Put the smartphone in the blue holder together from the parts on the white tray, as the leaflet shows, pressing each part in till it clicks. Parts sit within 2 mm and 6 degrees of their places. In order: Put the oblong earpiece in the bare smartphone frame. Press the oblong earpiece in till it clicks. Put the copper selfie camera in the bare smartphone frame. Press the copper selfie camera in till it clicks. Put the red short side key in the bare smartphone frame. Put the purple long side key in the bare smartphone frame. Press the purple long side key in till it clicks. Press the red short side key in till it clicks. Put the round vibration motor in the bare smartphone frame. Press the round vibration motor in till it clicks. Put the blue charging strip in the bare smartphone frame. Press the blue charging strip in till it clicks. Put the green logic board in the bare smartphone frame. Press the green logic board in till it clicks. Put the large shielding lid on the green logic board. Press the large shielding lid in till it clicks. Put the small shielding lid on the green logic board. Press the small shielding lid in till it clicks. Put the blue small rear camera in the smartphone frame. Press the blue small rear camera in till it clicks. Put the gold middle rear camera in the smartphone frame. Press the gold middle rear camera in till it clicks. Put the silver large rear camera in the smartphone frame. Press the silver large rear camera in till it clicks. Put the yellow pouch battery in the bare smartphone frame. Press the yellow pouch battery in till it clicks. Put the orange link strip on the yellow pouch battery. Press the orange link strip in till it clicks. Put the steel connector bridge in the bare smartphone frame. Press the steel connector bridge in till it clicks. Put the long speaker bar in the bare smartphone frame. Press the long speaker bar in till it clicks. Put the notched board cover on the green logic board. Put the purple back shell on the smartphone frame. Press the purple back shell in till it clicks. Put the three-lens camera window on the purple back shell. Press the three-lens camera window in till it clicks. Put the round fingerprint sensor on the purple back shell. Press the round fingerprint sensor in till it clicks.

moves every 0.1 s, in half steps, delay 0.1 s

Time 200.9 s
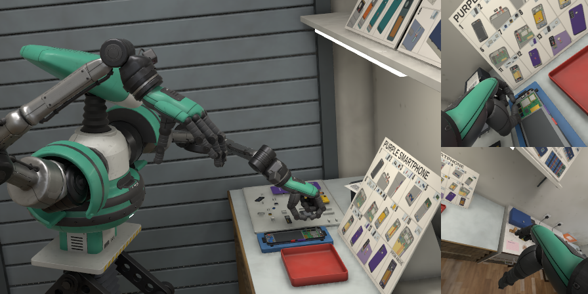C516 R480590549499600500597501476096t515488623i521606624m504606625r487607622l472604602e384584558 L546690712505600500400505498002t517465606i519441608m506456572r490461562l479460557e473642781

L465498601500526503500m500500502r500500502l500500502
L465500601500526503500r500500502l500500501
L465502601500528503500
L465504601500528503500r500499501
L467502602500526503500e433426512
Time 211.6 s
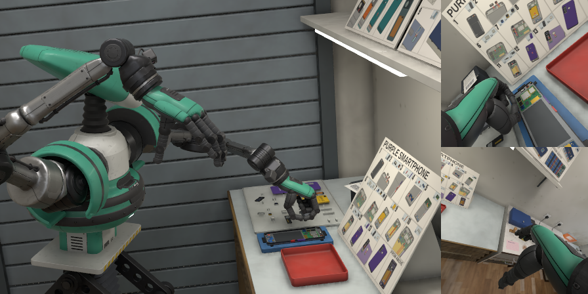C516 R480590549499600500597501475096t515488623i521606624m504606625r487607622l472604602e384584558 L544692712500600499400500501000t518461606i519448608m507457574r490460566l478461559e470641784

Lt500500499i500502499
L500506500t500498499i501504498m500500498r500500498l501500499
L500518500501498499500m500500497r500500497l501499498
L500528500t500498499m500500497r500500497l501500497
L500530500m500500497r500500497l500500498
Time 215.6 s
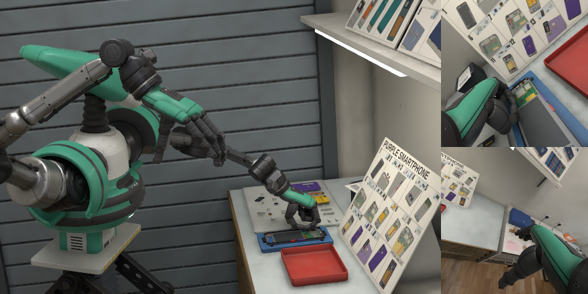C516 R480590549499600500597501476096t515488623i521606624m504606625r487607622l472604602e384584558 L544699712500600500400500500000t517460606i519450607m507456565r490458559l479459553e470645782

L499482501r500500499
L500470500
L499466499
L500466500
L500474500
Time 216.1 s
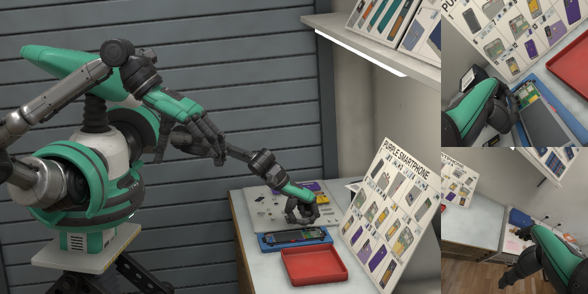C516 R480590549499600500597501476096t515488623i521606624m504606625r487607622l472604602e384584558 L544694712500600500400500500000t517460606i519450608m507456565r490458557l478459552e471643783

hold
hold
Lt500498499i500502499r500500501l500500501
Lm500500501r500500502
L497498506500504500500t500499499i500500499m500500502l501500502
L495496512500510500500t501503500i500495500m499499503r500500502l500500502
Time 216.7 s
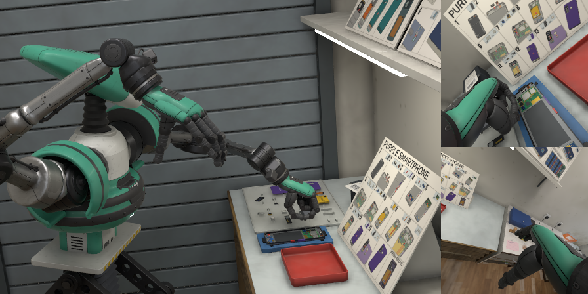C516 R480590549499600500597501475096t515488623i521606624m504606625r487607622l472604602e384584558 L544691712500600500400500500000t517460606i519449608m507456565r490458559l478459553e471642783

L491496522500520500500t500507500i499490500m499500504r500502506l501502505
L486498528500530500500t500508501i498490500
L483498536500538500500t500505500i499493500m500500503r500501504l500500503
L481498542500540500500m500500502r500500502l500500502
L478498545499540501500m500500502
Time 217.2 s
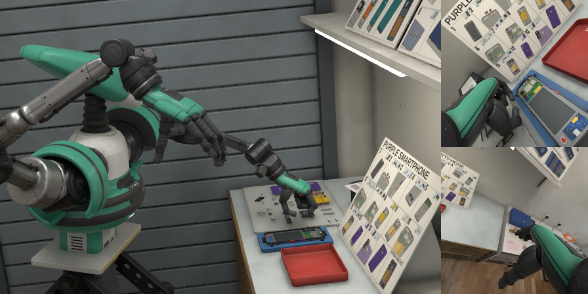C516 R480590549499600500597501476096t515488623i521606624m504606625r487607622l472604602e384584558 L541690719500600501403500523006t517468606i518438608m506456571r490460565l478460558e464635789

L477498546499538501500m500500502
L478500548500538500500m500500502
L478500548500538500500m500500502
L478500548499540501500
L480500549499540501500
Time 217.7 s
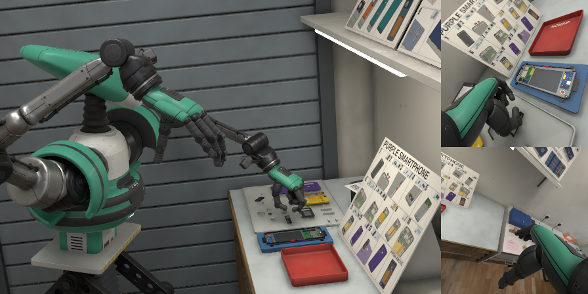C516 R480590549499600500597501475096t515488623i521606624m504606625r487607622l472604602e384584558 L535690730500600501416500554007t518468606i518437608m506456573r490460566l479461559e453621796

L480502549500538500500
L478502548500538500500
L478502548500540500500
L478502548500540500500
L480504546500540500500
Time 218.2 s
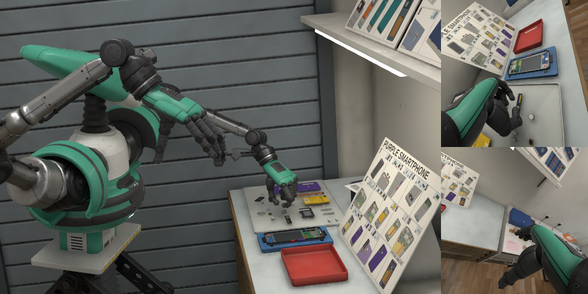C516 R480590549499600500597501476096t515488623i521606624m504606625r487607622l472604602e384584558 L530691743500600500439500579007t518468606i518437608m506456574r490460566l479461559e447613797

L478506545500540500500
L481508542500540500500
L482510538501540501500
L486512530500540500500
L488516525500540500500
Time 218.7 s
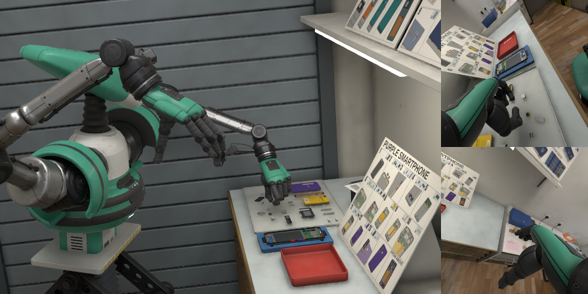C516 R480590549499600500597501475096t515488623i521606624m504606625r487607622l472604602e384584558 L525692753500600500470500595007t518468606i518437608m506456574r490460566l479461559e446613798

L492518517501534501500
L496518510501526501500
L499514504501518501500
hold
L500500500500502500500
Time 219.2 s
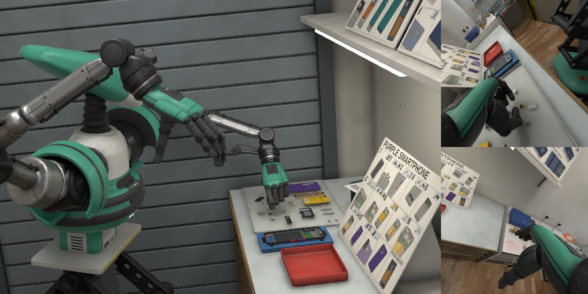C516 R480590549499600500597501476096t515488623i521606624m504606625r487607622l472604602e384584558 L523696757500600500494500600007t518468606i518437608m506456574r490460566l479461559e450618797

hold
hold
L499512499500504500500
L499524499500510500500
L499530499500512500500
L500524500500510500500
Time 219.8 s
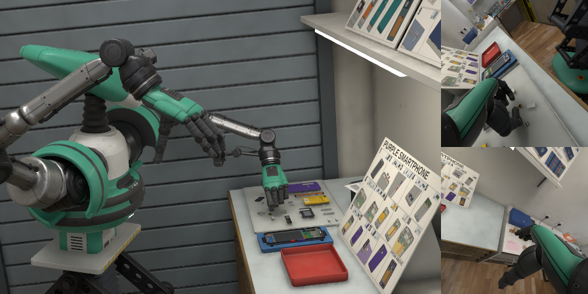C516 R480590549499600500597501475096t515488623i521606624m504606625r487607622l472604602e384584558 L523699756500600500497500600007t518468606i518437608m506456574r490460566l479461559e451620797

L500516500500506500500
L500510500501504499500
hold
hold
hold
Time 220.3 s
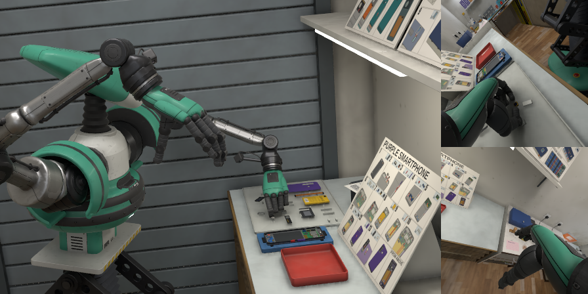C516 R480590549499600500597501475096t515488623i521606624m504606625r487607622l472604602e384584558 L523703756500600500503500600007t518468606i518437608m506456574r490460566l479461559e453622796

L500500500499494501500
L500500500499488501500t500497500i500502500
Lt500495500i500504500
L499500499500496500500i500504500
Li501504500
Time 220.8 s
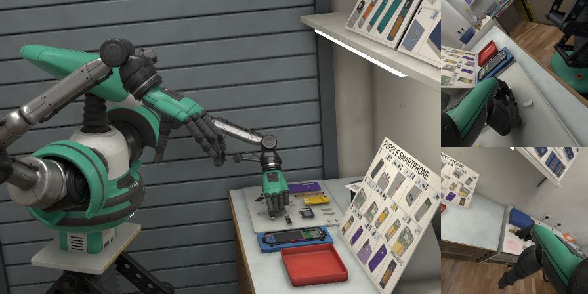C516 R480590549499600500597501475096t515488623i521606624m504606625r487607622l472604602e384584558 L523702756500600500498500600002t517465606i518440608m506456574r490460566l479461559e452621796

Li500504500
Lt500499500i500504500
Lt500499500i500502500
Lt500501499i500501499
Lt501499498i501504497m500500497r500500497l500500498
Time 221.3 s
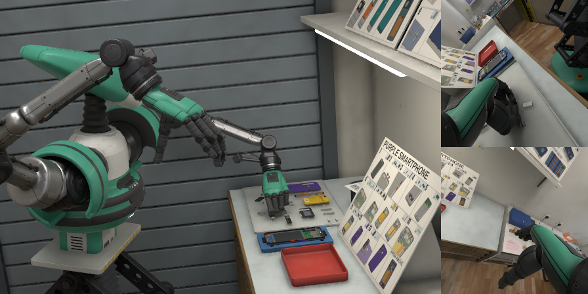C516 R480590549499600500597501475096t515488623i521606624m504606625r487607622l472604602e384584558 L523703756500600500497500600000t517463607i518443609m506456574r490460566l479461559e452621796

Ll501500497
Lt501497499i501504499m500500497r500500497
L500496500m500500497r500500497l501499497
L500494500m500500497r500500497
L500488500t500496498i500504498m500500497r500500497l500500498
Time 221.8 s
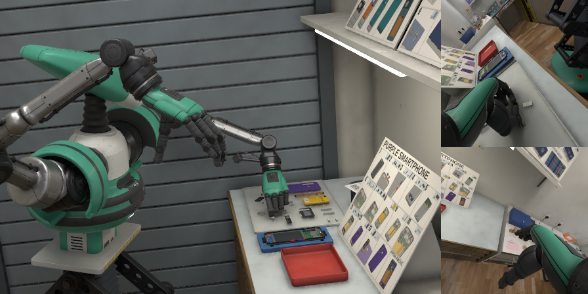C516 R480590549499600500597501476096t515488623i521606624m504606625r487607622l472604602e384584558 L523702756500600500497500600000t518465606i519444608m506456569r490460562l479460555e452621796

L500484500m500500497r500499497l500500498
L500478500
L500478500m500500498l500499499
L500486500
Lr500499499l500499499
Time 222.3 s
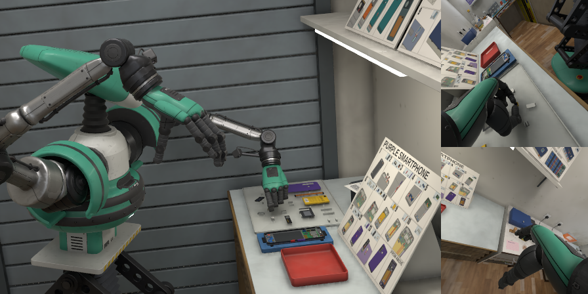C516 R480590549499600500597501475096t515488623i521606624m504606625r487607622l472604602e384584558 L523698756500600500497500600000t518465606i519444608m506456565r490459558l479460553e451619797

hold
hold
L506476487
L516456471500498500500
L531454442
L544470416500498500500
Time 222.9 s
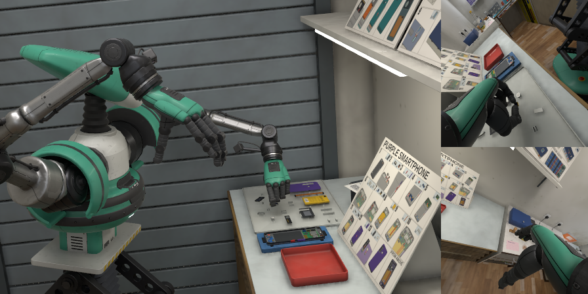C516 R480590549499600500597501476096t515488623i521606624m504606625r487607622l472604602e384584558 L525692753500600500496500600000t518465606i519444608m506456565r490458558l478459552e451619797

L553484400
L555492398500498500500
L555496398e567548459
L555500398499496499500
L552506404
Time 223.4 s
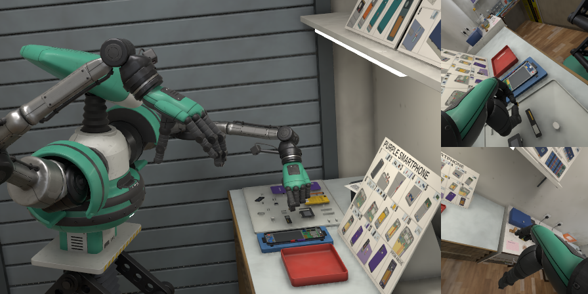C516 R480590549499600500597501476096t515488623i521606624m504606625r487607622l472604602e384584558 L539689727499600500495500600000t518465606i519444608m506456565r490458558l478459552e465632789

L547518413
L535526435501498499500
L522532461
L508524485
hold
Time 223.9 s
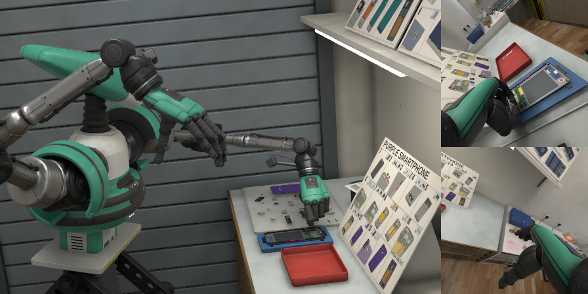C516 R480590549499600500597501476096t515488623i521606624m504606625r487607622l472604602e384584558 L548695710499600500493499600000t518465606i519444608m506456565r490458558l478459552e478640777

hold
hold
L500506500
L499512501
L499512501499498499500
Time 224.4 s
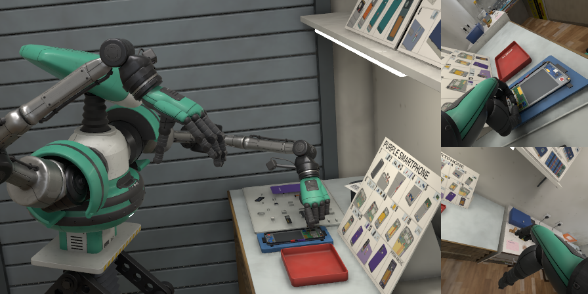C516 R480590549499600500597501475096t515488623i521606624m504606625r487607622l472604602e384584558 L548696710500600500493500600000t518465606i519444608m506456565r490458558l478459552e478641777

L497510503
L497508500
hold
L500502500
hold
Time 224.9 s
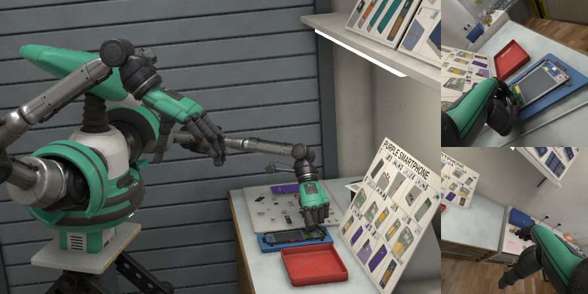C516 R480590549499600500597501475096t515488623i521606624m504606625r487607622l472604602e384584558 L547698711500600500492500600000t518465606i519444608m506456565r490458558l478459552e478642777

hold
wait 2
L497498500501500501500i501503499
Lt500499500i500501500
Lt500501500i500499500
L500500500t500502500
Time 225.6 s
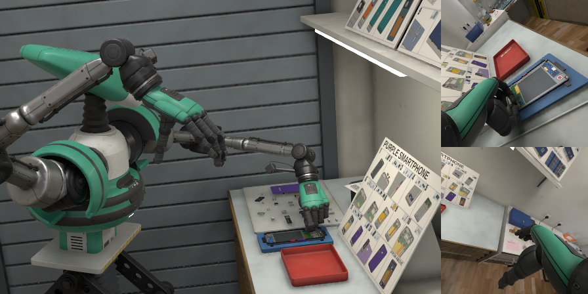C516 R480590549499600500597501476096t515488623i521606624m504606625r487607622l472604602e384584558 L547698711500600500492500600000t518465606i519444608m506456565r490458558l478459552e478642777

Lt500503500i500497500
Lt500502500i499496500m500501503r500500502l500501502
Lm500500506r500500504l501502503
Lm500500506r500501503l501502503
Lt500502500i500497499m500500502l501502503
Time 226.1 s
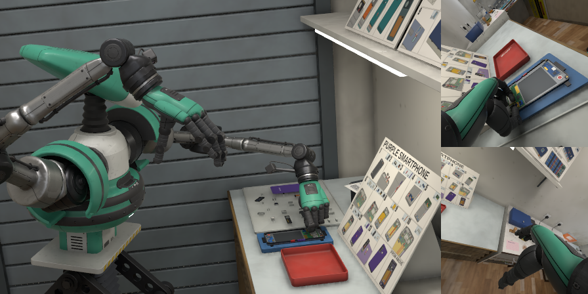C516 R480590549499600500597501476096t515488623i521606624m504606625r487607622l472604602e384584558 L547699711500600500492500600004t517467606i518440608m506457569r490458560l479460555e478642777

L500496500t500503500i500496499m500500502r500500502
L499492501m500500502r500500502l500500502
L499492504500506500500
L498498509500510500500m500500502r500500502l500500501
L499504507m500500502l500500502
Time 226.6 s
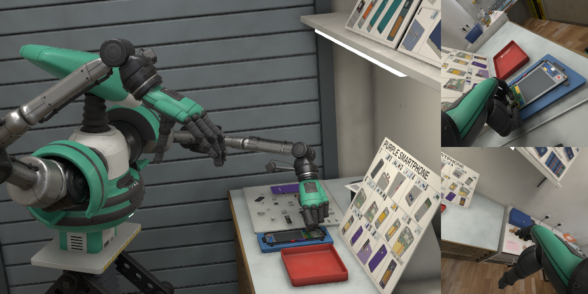C516 R480590549499600500597501476096t515488623i521606624m504606625r487607622l472604602e384584558 L547697711500600500495500600009t517470606i518436607m506457573r490459563l479461558e478641777

L499510504r500500502
L500506503
L500502506r500501501
L500498506l500499500
L499500504
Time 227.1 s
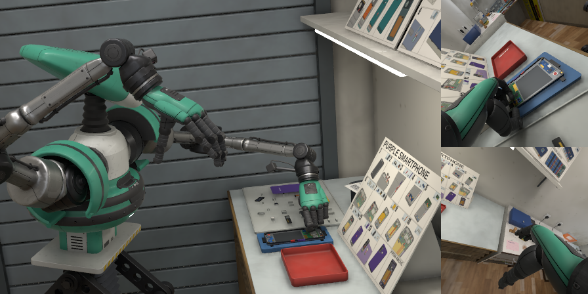C516 R480590549499600500597501476096t515488623i521606624m504606625r487607622l472604602e384584558 L547699713500600500497500600009t517470606i518436607m506457574r490460566l479462559e478642777

hold
hold
L500498497
L501498493
L501494493
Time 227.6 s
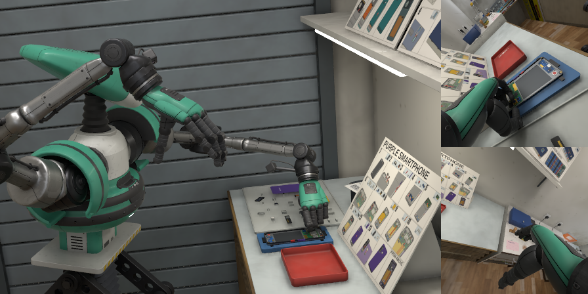C516 R480590549499600500597501476096t515488623i521606624m504606625r487607622l472604602e384584558 L547699713500600500497500600009t517470606i518436607m506457574r490460566l478461559e478642778

L500488497t500498500i500502500
L500482497t500495500i500505500
L498480496
L500480494i500505500
L500482494i501505500
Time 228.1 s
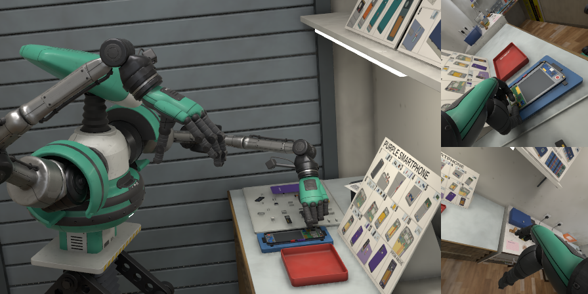C516 R480590549499600500597501476096t515488623i521606624m504606625r487607622l472604602e384584558 L547695711500600500497500600002t518466606i518440608m506457574r490460566l478461559e478641777

L500482494t500499500i501505500
L501482496t500498500i501505500
L503486497t500497500i500505500
Lt500497500i500504500
Lt500497500
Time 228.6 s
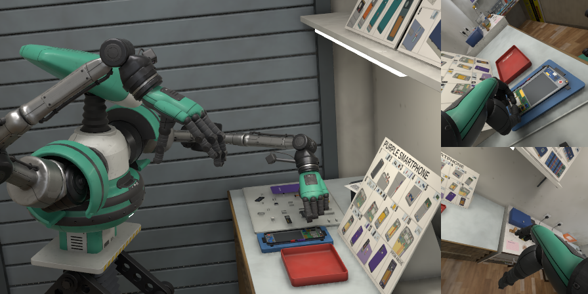C516 R480590549499600500597501475096t515488623i521606624m504606625r487607622l472604602e384584558 L547691710500600500497500600000t518463606i519448608m506457574r490460566l478461559e479640777

Lt500496500
L497502500t500496500
L497514500t500500499i500502499
L500526500t501498498i501504498m500500498r500500499l501500499
L501530499m500500497r500500497l500500497e501502499
